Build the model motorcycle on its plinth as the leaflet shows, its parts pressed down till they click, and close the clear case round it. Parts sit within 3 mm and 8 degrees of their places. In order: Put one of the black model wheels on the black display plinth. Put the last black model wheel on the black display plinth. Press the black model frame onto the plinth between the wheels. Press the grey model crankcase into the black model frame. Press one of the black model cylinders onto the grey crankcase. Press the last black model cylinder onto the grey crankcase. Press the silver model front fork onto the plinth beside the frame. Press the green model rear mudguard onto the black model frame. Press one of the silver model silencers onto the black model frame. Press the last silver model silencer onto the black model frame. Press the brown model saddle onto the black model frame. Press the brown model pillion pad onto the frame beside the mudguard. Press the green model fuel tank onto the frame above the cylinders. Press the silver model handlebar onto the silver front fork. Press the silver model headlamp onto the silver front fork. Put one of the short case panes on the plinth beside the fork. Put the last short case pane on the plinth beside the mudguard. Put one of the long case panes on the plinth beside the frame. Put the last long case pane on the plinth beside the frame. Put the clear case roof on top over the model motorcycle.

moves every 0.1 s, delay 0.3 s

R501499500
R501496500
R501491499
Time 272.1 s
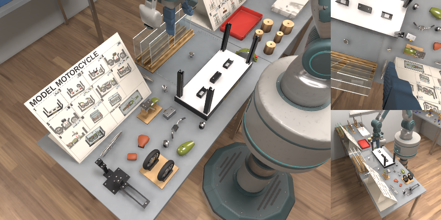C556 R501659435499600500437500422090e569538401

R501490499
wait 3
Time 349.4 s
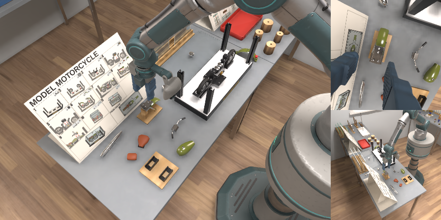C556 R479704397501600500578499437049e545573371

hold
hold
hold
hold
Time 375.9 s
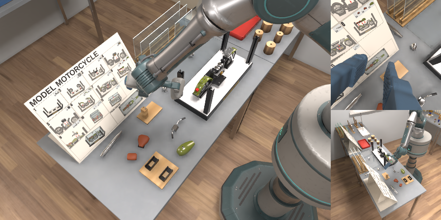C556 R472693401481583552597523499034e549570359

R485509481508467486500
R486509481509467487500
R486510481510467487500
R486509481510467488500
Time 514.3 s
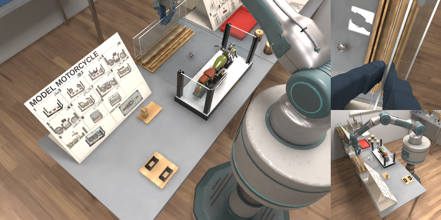C556 R494700501500600500422500563003e540594429

R525474470
R528470465
R530465462
R532463461
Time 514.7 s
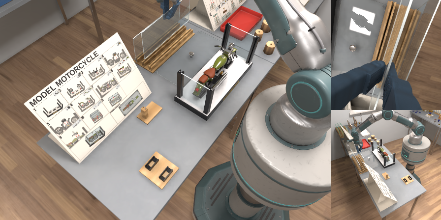C556 R499690495500600500422499563003e544580423

R532464461
R533466460499500500500
R533468460
R534471459
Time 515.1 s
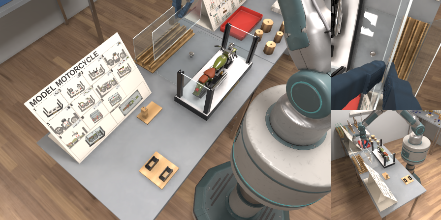C556 R511676480499600501422499563003e554560411

R532474460
R527478467
R520484475
R512495486
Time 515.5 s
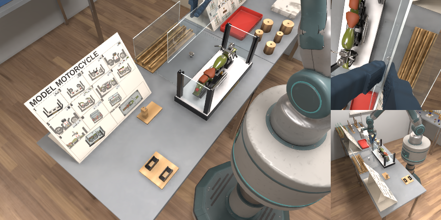C556 R526664463499600501422498563003e565544395

R505504494
hold
hold
hold
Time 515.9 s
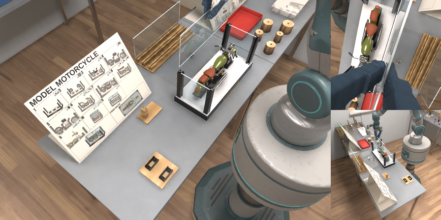C556 R535658452499600501422499563003e572538385

R501498498
hold
hold
R500499499
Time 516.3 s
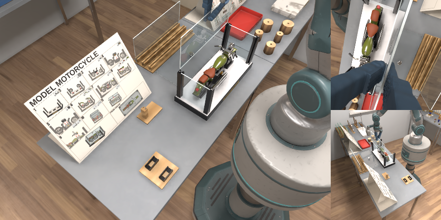C556 R535660452499600500422499563003e572538385

hold
hold
hold
R501504500501501500500
R502509502
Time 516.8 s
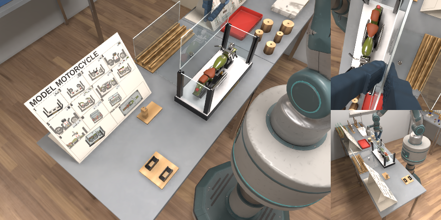C556 R535660452499600500422499563003e571538386

R502507501
hold
hold
hold
